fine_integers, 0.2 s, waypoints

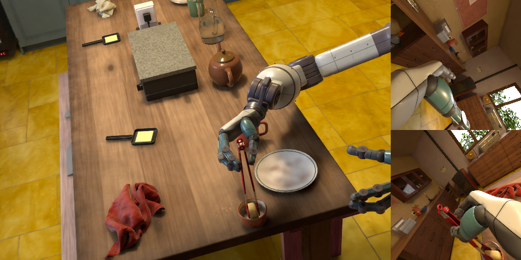R 895 135 239, 7 95 -29, 100 -8 -2, 16, tips 22 41 152, 30 77 154, 6 78 154. L 691 358 313, 92 -39 1, -39 -91 13, 119, tips 21 13 152, 30 -130 154, 6 -130 154. Camera 1119 1114 1153, -9 -78 -62, -96 23 -15
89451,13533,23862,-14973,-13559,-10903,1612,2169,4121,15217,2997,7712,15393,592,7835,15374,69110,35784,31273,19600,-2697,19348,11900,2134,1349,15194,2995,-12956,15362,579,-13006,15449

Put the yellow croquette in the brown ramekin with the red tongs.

89434,13454,22819,-14973,-13559,-10900,133,2668,6221,14517,2925,6169,14895,616,7075,15076,69091,35766,31295,19599,-2697,19353,11900,2134,1348,15195,2996,-12955,15362,579,-13006,15449
